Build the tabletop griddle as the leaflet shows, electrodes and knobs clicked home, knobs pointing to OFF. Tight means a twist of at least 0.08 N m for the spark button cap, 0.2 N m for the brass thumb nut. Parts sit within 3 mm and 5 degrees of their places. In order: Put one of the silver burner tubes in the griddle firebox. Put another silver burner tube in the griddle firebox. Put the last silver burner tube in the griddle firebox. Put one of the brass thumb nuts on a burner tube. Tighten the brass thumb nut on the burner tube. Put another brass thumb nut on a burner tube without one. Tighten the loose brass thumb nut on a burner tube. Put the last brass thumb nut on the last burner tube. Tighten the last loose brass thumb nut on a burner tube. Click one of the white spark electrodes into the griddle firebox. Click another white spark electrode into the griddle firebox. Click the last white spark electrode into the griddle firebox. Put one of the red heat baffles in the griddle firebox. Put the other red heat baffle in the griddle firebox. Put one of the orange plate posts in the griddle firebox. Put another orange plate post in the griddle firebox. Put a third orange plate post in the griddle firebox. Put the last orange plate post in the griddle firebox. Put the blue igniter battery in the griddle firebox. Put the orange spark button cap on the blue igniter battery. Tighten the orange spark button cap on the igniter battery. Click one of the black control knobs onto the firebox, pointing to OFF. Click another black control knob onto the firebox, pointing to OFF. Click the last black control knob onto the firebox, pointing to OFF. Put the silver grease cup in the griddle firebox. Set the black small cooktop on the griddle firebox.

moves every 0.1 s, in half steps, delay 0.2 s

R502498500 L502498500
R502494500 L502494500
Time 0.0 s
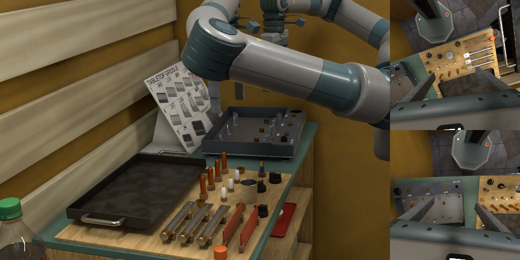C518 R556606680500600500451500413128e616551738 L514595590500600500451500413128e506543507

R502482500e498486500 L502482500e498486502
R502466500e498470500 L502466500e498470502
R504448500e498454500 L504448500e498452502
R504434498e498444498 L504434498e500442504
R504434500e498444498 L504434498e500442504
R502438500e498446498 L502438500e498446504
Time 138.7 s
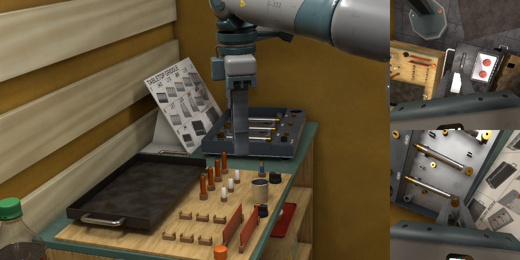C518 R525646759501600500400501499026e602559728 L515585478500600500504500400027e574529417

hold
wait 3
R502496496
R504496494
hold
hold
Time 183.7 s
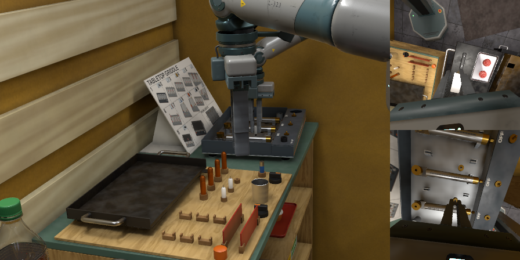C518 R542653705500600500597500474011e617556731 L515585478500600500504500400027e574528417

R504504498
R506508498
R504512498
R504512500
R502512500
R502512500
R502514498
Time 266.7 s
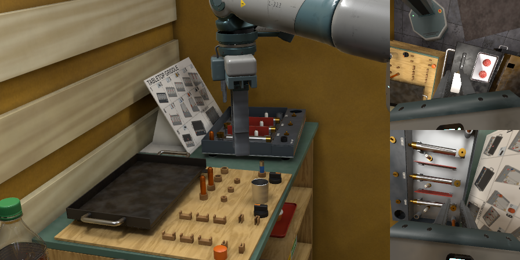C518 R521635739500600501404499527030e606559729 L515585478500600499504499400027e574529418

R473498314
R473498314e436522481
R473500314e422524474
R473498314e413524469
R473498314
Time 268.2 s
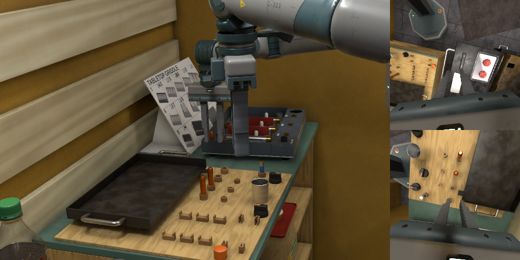C518 R503635631500600500404500527030e553575699 L515585477500600499504499400027e574529417

R491526414
R496528448
R498526474
hold
hold
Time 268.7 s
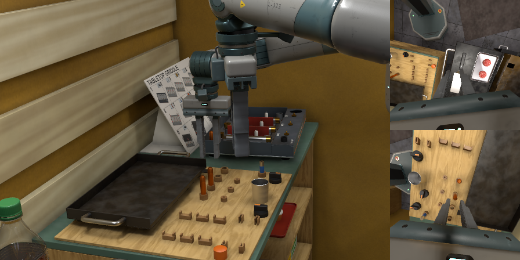C518 R500640614500600500404500527030e544579687 L515585477500600500504500400027e574529417

hold
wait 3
R502500502
R502500504
hold
hold
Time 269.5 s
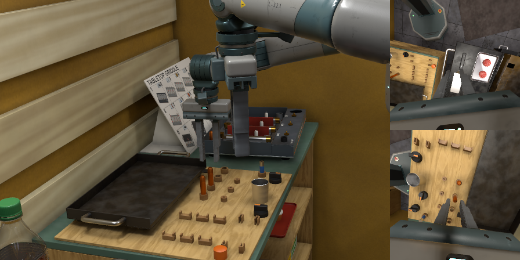C518 R500641613500600500404500527030e544580686 L515585477500600500504500400027e574529417

hold
R502510502
R502524504
R502542504
R502554504
R502550502
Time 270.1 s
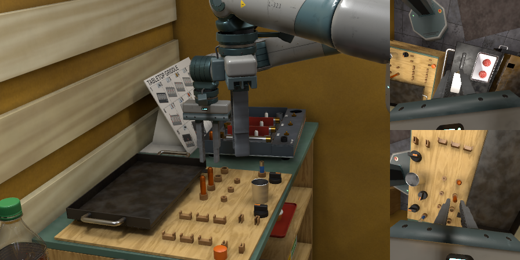C518 R500644614500600500404500527030e544582687 L515585477500600500504500400027e574529417

R502538500
R502522500
hold
hold
hold
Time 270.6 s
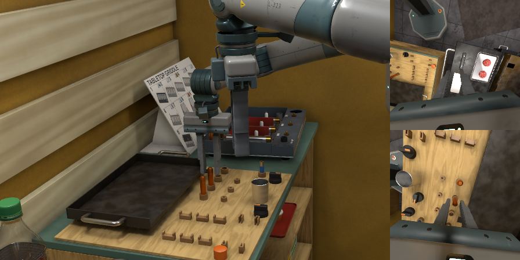C518 R500652614500600500404500527030e545585686 L515585477500600500504500400027e574529417

hold
R502498502500500500470
hold
hold
hold
R502492500
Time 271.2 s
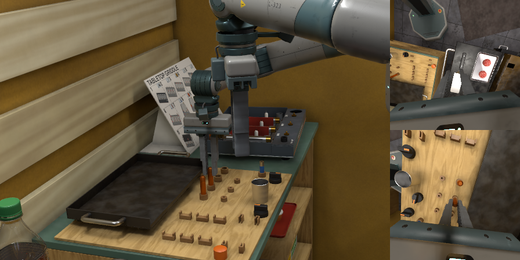C518 R500652614500600500404500527015e545585686 L515585477500600500504500400027e574529417

R502482500
R502458500
R502430500
R509400511
R522378526
R541376555
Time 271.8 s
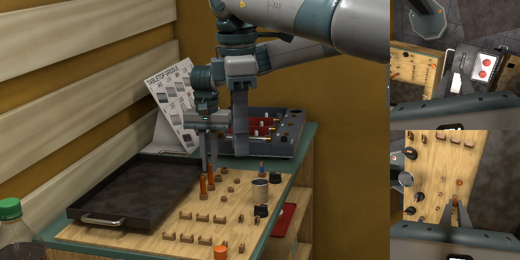C518 R500647614500600500404500527015e545583686 L515585477500600500504500400027e574529417

R563396583
R581426610
R593454627
R597474635
R601488636e633468606
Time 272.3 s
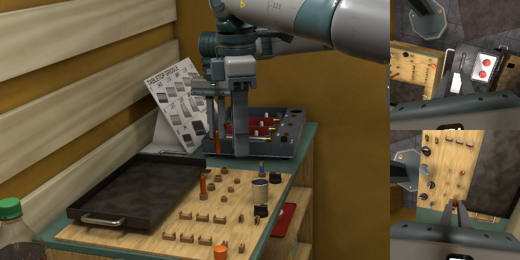C518 R510625627499600500404499527015e555571702 L515585477500600500504500400027e574529417

R601496636e647462602
R601502636
R601510634
R597520631
R588536617
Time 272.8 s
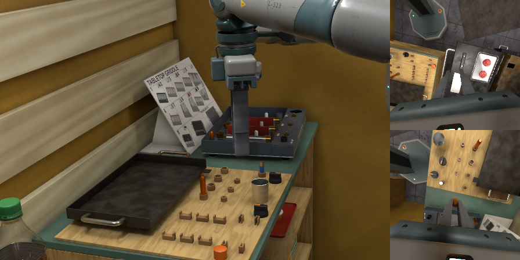C518 R527623652499600500404499527015e579565719 L515585478500600500504500400027e574529417

R574554598
R556566572
R536570547
R520560524
R509546511
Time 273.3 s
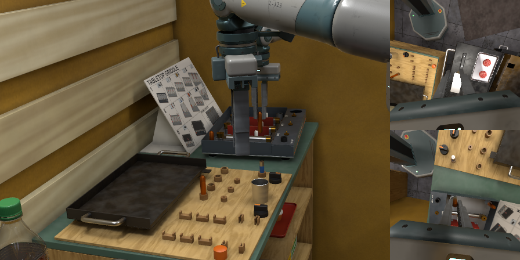C518 R544633675500600500404500527015e610558730 L515584478500600500504500400027e574529417

R506528504
hold
hold
hold
hold
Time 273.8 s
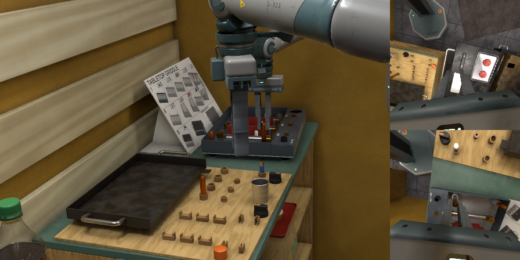C518 R546641677500600500404500527015e611558730 L515585478500600500504500400027e574529418

hold
hold
R502498498
R502498496
hold
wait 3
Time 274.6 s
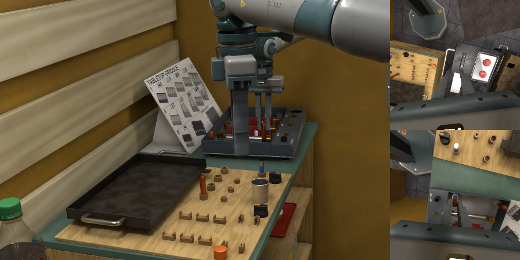C518 R546641677500600500404500527015e610558730 L515585478500600500504500400027e574529418

R502500500
R502504498
R502508498
R502510498
R502512500
R502512500
R502512498
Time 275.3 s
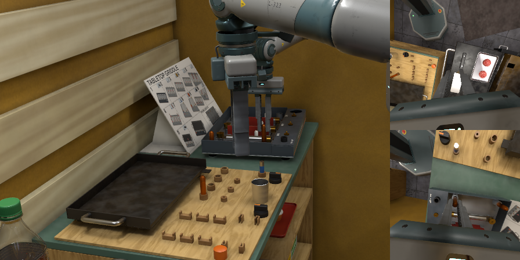C518 R546643677500600500404500527015e610559730 L515585478500600500504500400027e574529418

R502512498
R502512498
R502512500
R502510500
R502510500
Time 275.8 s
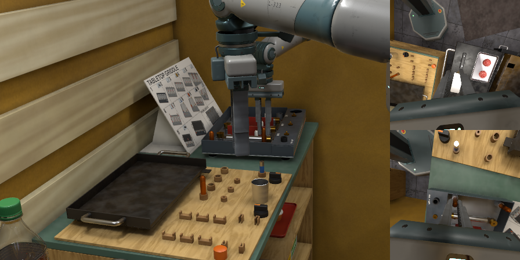C518 R546646677500600500404500527015e609560730 L515585478500600500504500400027e574529418

R502510500
R502512498
R502512498
R502512498
R502510500
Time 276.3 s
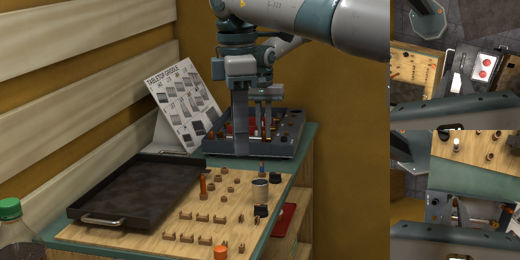C518 R546648677500600500404500527015e609561730 L515585478500600500504500400027e574529418

hold
hold
hold
hold
R502498500
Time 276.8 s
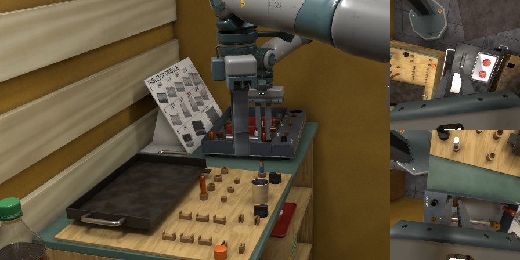C518 R546650677500600500404500527015e609561730 L515585478500600500504500400027e574529418

hold
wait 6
R502498500500500500515
hold
hold
hold
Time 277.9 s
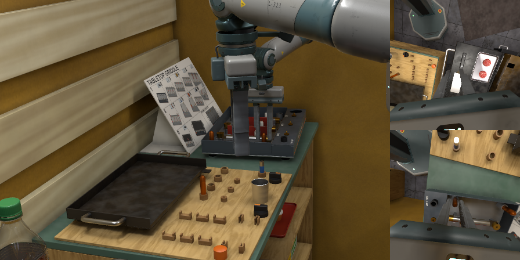C518 R546650677500600500404500527030e609561730 L515585478500600500504500400027e574529418

hold
R502492498
R502480498
R497458490
R488432477
R467424444
R442432406
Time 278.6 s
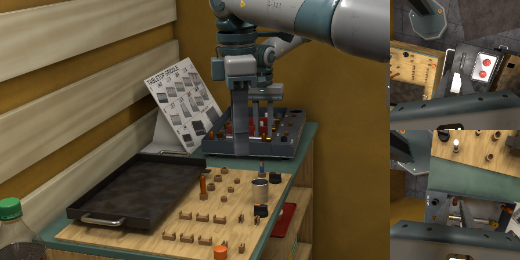C518 R545645675500600500404500527030e609560730 L515585478500600500504500400027e574529418

R422454374
R408472355
R403486347e318560410
R403492345e323550396
R403494345
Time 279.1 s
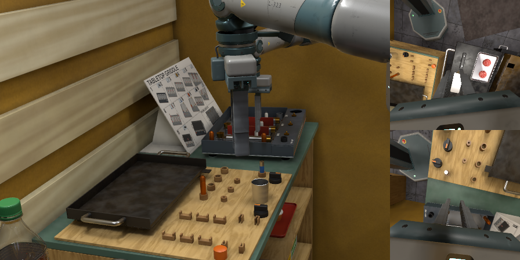C518 R530636653501600500404501527030e582570720 L514585478500600499504499400027e574529418

R403496345500500502500
R403498345
R405500345
R410502355
R419508368
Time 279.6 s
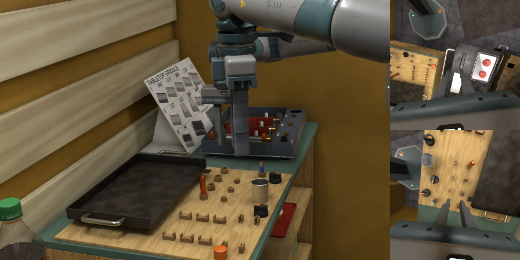C518 R510635622501600500404501527030e551578696 L515585477500600499504499400027e574529417

R433514389
R445520412
R461526441
R479528468
R491522489
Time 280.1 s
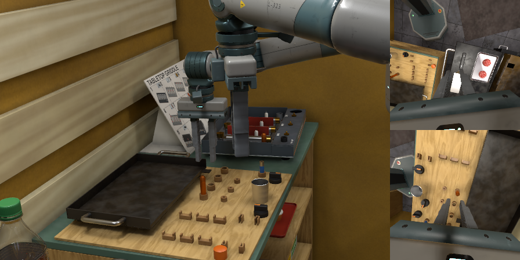C518 R496638600501600500404501527030e536581674 L515585477500600500504500400027e574529417

R498512498
hold
hold
hold
hold
hold
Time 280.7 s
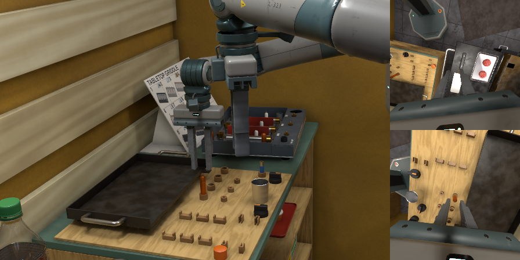C518 R494641599500600500404500527030e536582673 L515585477500600500504500400027e574529417

R502498504
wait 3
R502500502
R504510502
R504524502
R504542502
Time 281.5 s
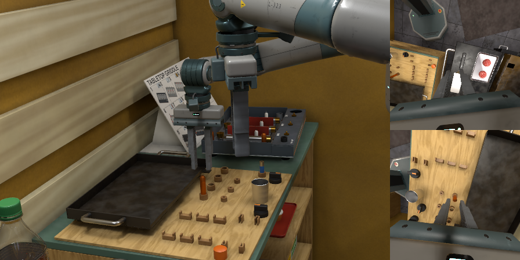C518 R494641599500600500404500527030e536582673 L515585477500600500504500400027e574529417

R502554502
R502552502
R502540502
hold
R502510502
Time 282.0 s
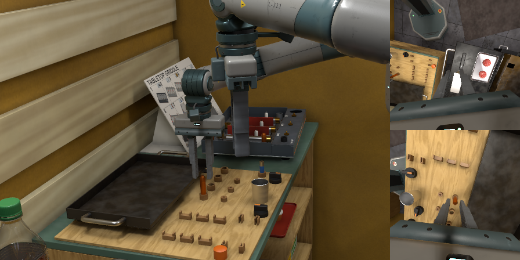C518 R495650599500600500404500527030e537587673 L515585477500600500504500400027e574529417

hold
hold
hold
R502498502500500500470
hold
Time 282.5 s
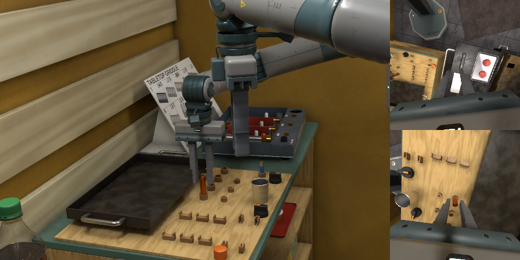C518 R495652599500600500404500527030e538588673 L515585477500600500504500400027e574529417

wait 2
R502496502
R502486500
R502468500
R502436500
R504408506
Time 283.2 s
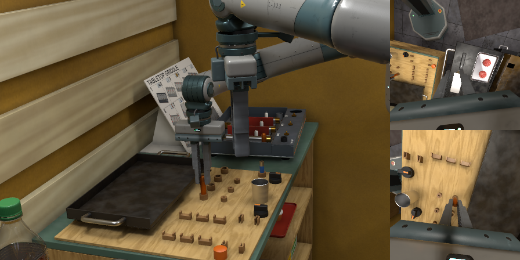C518 R495651599500600500404500527015e537587673 L515585477500600500504500400027e574529417

R514382529
R526370554
R544386593
R558414624
R568448647
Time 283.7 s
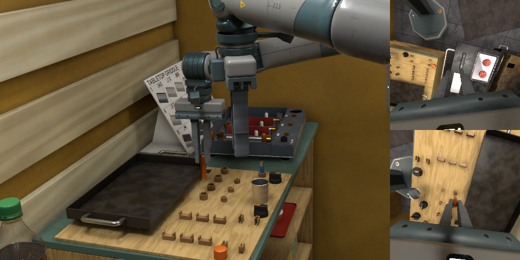C518 R497632604499600500404499527015e538576680 L515585477500600500504500400027e574529417

R573472659
R575488662
R575494662
R575498662
R575498660e643464605
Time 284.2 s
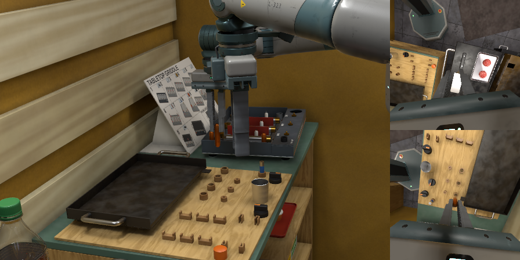C518 R510623632499600500404499527015e559571705 L515585478500600500504500400027e574529417

R577498660
R575498660
R575498660
R575498660
R575498660
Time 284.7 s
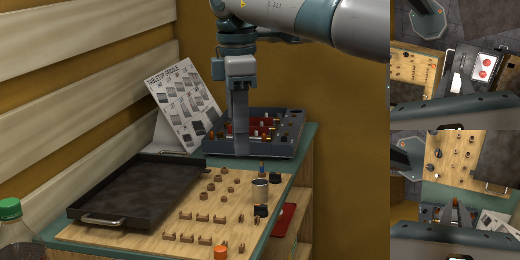C518 R524623664500600500404500527015e589563724 L515585478500600500504500400027e574529417

R575496658
R575496658
R575496658
R575496658
R575496658
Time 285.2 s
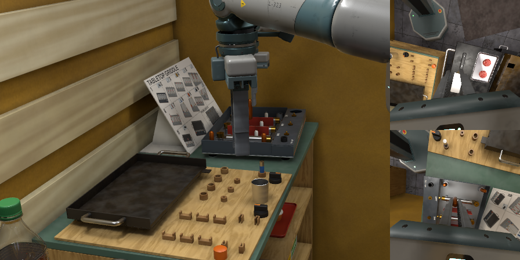C518 R537624693500600499404500527015e614555731 L515585478500600500504500400027e574529417

R575496660e598464496
R575496660e586472493
R575498660e570478492
R575502658
R575510656
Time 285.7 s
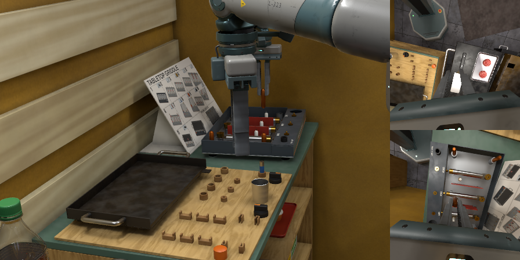C518 R553623728500600499404500527015e639544730 L515585478500600500504500400027e574529418

R572522651
R565540633
R553556610
R538568575
R524570546
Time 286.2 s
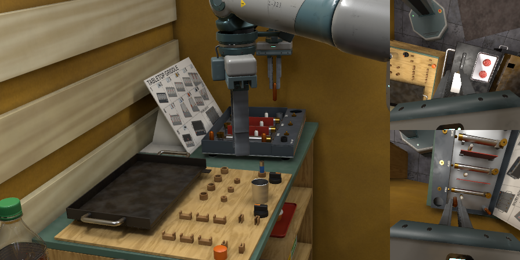C518 R566627756500600499404500527015e645542729 L515585478500600500504500400027e574529418

R512558521
R507540507
R504522502
hold
hold
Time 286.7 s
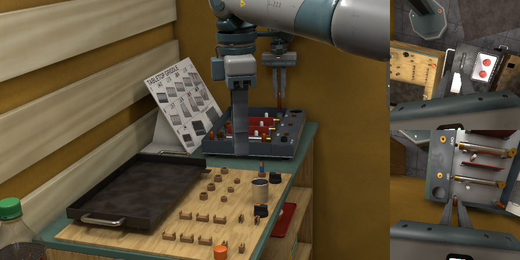C518 R571640766500600500404500527015e642543730 L515585478500600499504499400027e574529417

R502498498
hold
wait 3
R502496494
hold
hold
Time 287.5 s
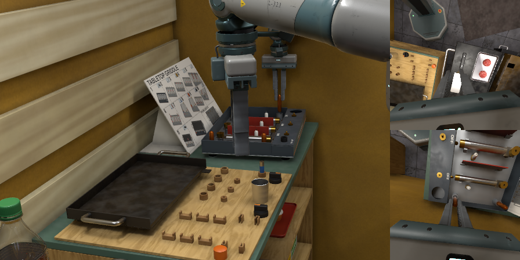C518 R571641766500600500404500527015e642543730 L515585478500600499504499400027e574529418

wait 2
R502498498
R502502498
R502506498e500510500
R502508498
R502510498
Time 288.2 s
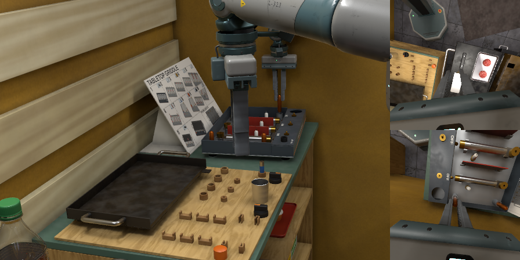C518 R571642766500600500404500527015e642544730 L515585478500600499504499400027e574529418

R502510498
R502510498
R502510498
R502510498
R502510498
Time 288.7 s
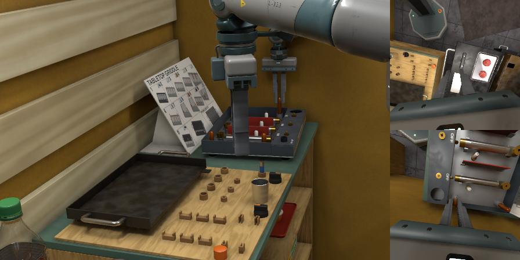C518 R571645766500600500404500527015e641545730 L515585478500600499504499400027e574529418

R502510498
R502510498
R502510498
R502510498
R502510498
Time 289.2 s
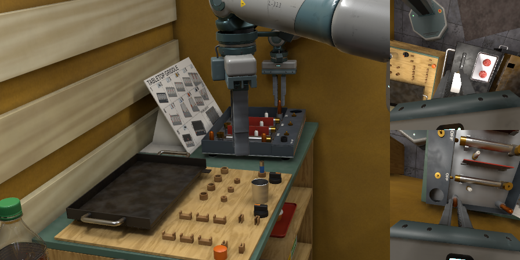C518 R571647766500600500404500527015e640545730 L515585478500600499504499400027e574529418

R504512498
R504510498
hold
hold
hold
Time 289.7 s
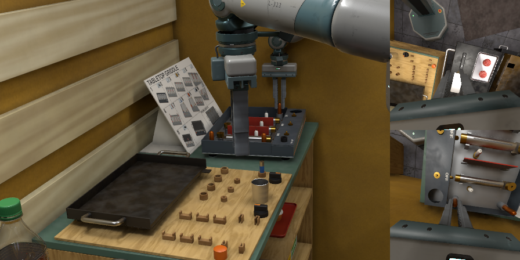C518 R571650766500600500404500527015e640546730 L515585478500600500504500400027e574529418

R502500498500500500515
hold
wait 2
R502490498
R502478498
R499456490
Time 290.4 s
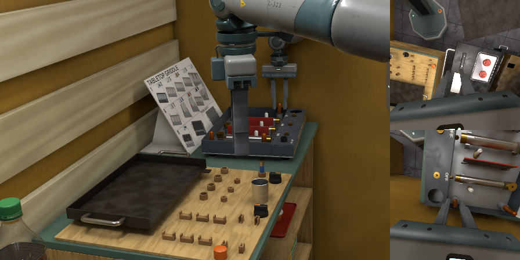C518 R571650766500600500404500527030e639546730 L515585478500600499504499400027e574529418

R496432474
R489422443
R480428399e530482494
R470448358e518492497
R465468334
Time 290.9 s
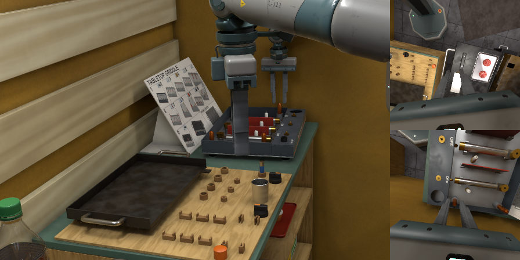C518 R570640761500600500404500527030e644542729 L515585478500600499504499400027e574529418

R462482323
R461492319
R461496317
R461498317
R461500317
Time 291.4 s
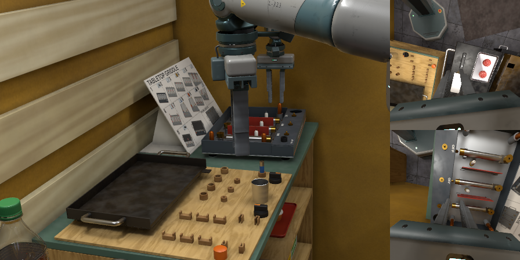C518 R563635732500600501404500527030e644542729 L515585478500600499504499400027e574529418

R459498317
R459498317
R461498317
R461500319
R461498319
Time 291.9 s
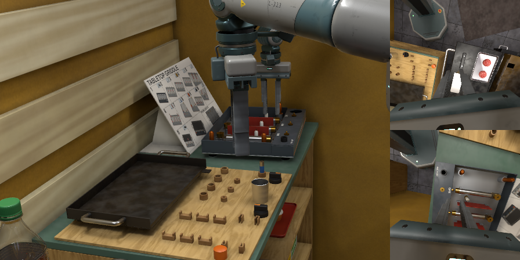C518 R553635692500600501404500527030e624551731 L515585478500600499504499400027e574529418

R461500319e326580462
R461502319e315574445
R462510329
R467520344
R473532370
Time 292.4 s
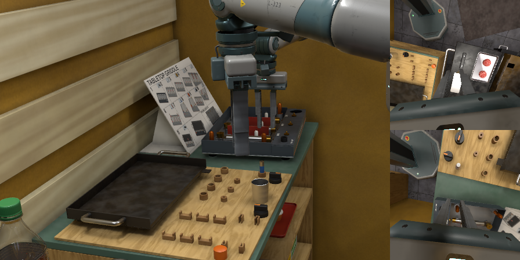C518 R545635657500600500404500527030e590566724 L515585478500600499504499400027e574529418

R482546401
R489550435
R495544466
R499532486
hold
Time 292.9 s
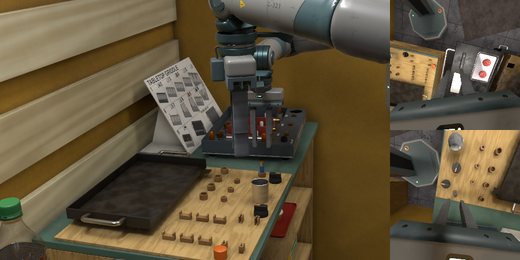C518 R539643635500600501404500527030e571577712 L515585477500600500504500400027e574529417

hold
hold
hold
hold
R502498500
hold
